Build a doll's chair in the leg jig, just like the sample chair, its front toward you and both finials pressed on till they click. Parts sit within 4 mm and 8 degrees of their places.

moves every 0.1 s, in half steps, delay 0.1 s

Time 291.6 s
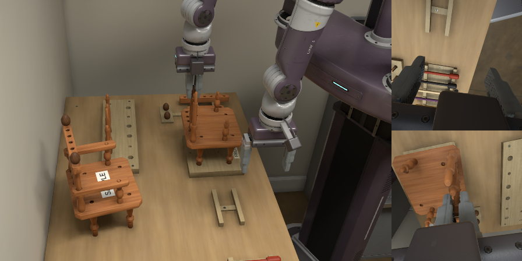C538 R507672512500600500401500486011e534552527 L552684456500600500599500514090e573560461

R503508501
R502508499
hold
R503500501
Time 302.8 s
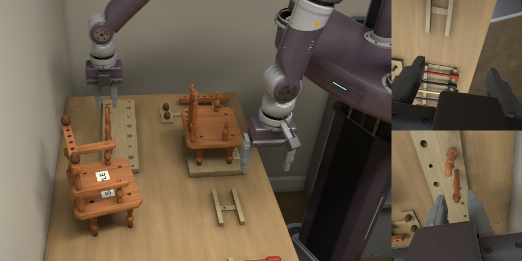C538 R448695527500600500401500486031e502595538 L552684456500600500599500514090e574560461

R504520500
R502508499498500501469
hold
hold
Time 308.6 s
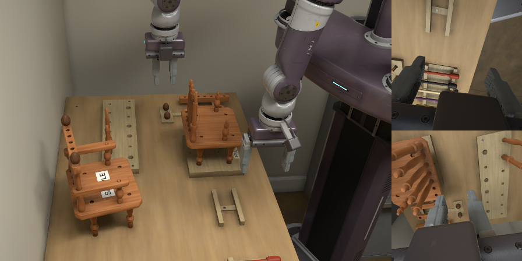C538 R485667516501600500401501486031e528554533 L552684456500600500599500514090e573560461

R400552459
R400554459
R406550463
R417542466
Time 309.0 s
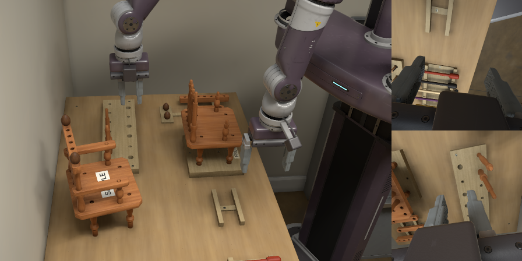C538 R464678507501600500401501486031e514572527 L552684456500600500599500514090e574560461

R435532474
R456522483
R476512490
hold
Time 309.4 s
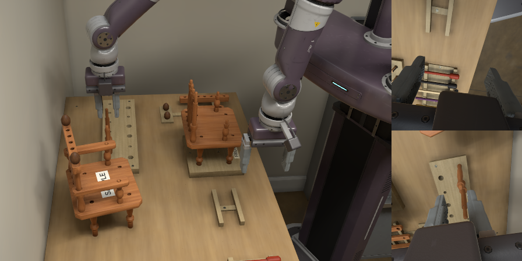C538 R452685503501600500401501486031e507589524 L552684456500600500599500514090e574560461

hold
hold
R502518499
R502540499
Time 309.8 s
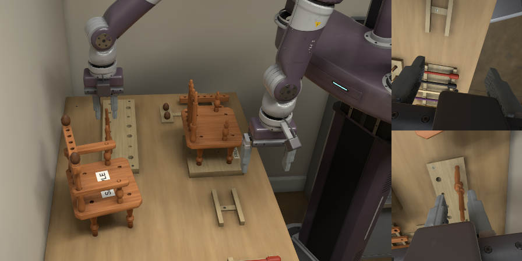C538 R451685503500600500401500486031e507591524 L552684456500600500599500514090e574560461

R502552499
R503552501
R503544501
R503534501
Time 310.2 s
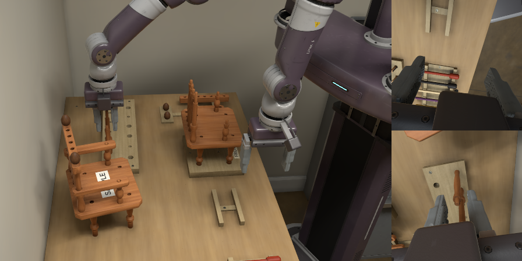C538 R451697502500600500401500486031e506599524 L552684456500600500599500514090e574560461

R503520501
R502508499501500502469
hold
hold
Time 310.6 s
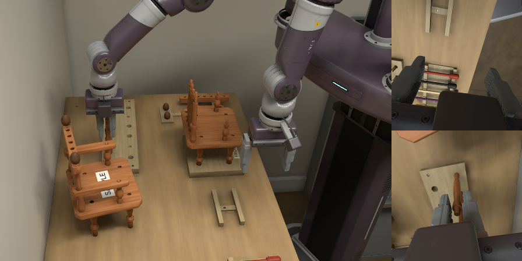C538 R451701502500600500401500486012e505604523 L552684456500600500599500514090e574560461

R503498501
R503494501
R503476501
R505454502
R514432508
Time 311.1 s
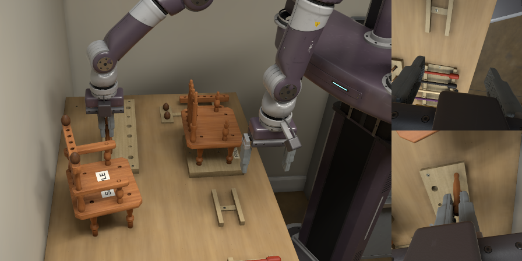C538 R451699502500600500401500486011e506603523 L552684456500600500599500514090e574560461

R528424517
R553426534
R579434552
R592438563
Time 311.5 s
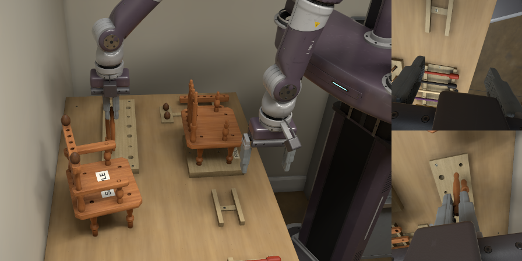C538 R456685506499600500401499485011e509584526 L552684456500600500599500514090e574560461

R595438564
R598440562
R599446559
R607456553
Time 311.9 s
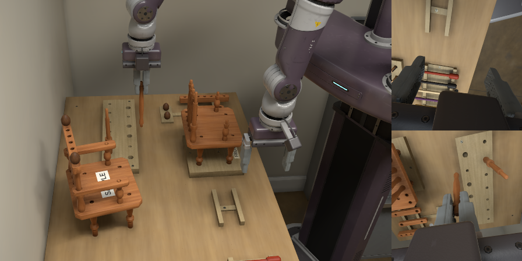C538 R475673519498600500401498486011e520562533 L552684456500600500599500514090e574560461

R610470542
R602488531501500497500
R587502521
R559514511
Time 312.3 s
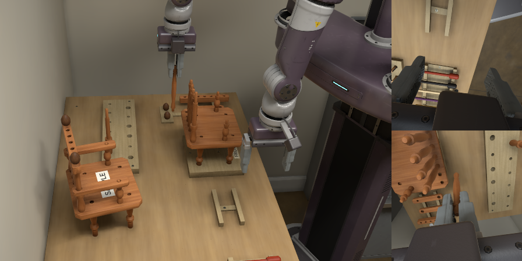C538 R497666527499600500401499486011e533550539 L552684456500600500599500514090e573560461

R534518504
R514514501
hold
hold
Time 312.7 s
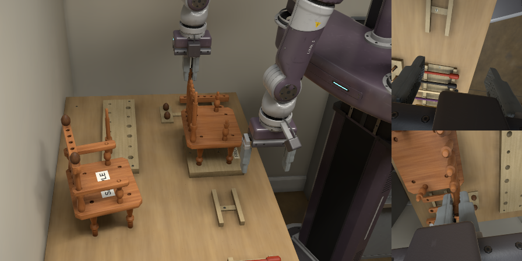C538 R505669528500600500401500485011e535550538 L552684456500600500599500514090e573560461

hold
hold
hold
R503502501
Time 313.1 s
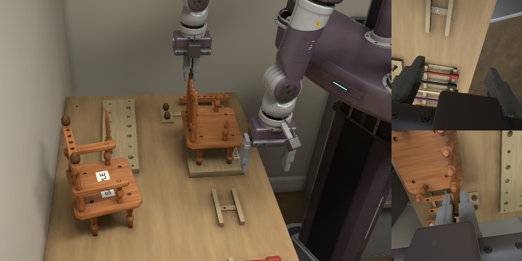C538 R505670529500600500401500486011e535550539 L552684456500600500599500514090e574560461

R501506502
R501508502
R503508501
R503506501
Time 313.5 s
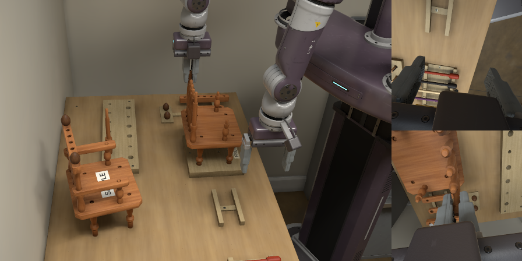C538 R505671529500600500401500486011e534550538 L552684456500600500599500514090e573560461

R502504499
R502504499
R503506501
R503508501
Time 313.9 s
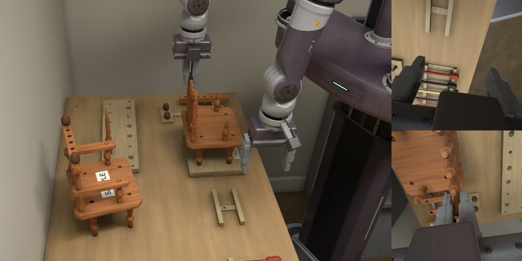C538 R505672529500600500401500486011e533551538 L552684456500600500599500514090e574560461

R503508501
hold
hold
hold
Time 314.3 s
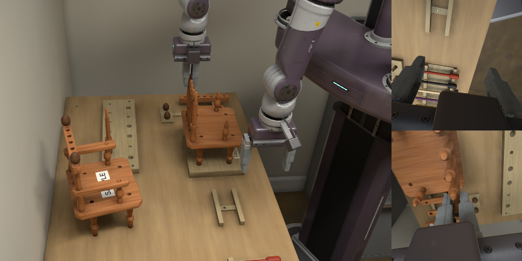C538 R505674529500600500401500486011e532553538 L552684456500600500599500514090e573560461

R502498499500500500516
hold
hold
hold
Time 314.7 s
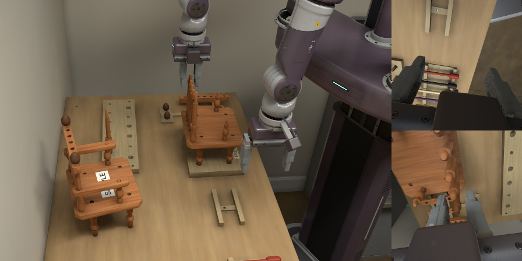C538 R505674529500600500401500486027e532553538 L552684456500600500599500514090e574560461

R503488501
R503468501
R503444501
R504426500
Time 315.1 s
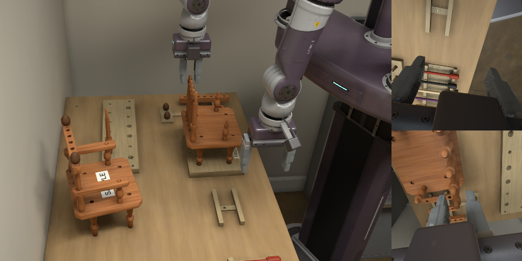C538 R505670529500600500401500486027e534551538 L552684456500600500599500514090e573560461

R499434498500500500503
R486456496
R465486490
R438518484
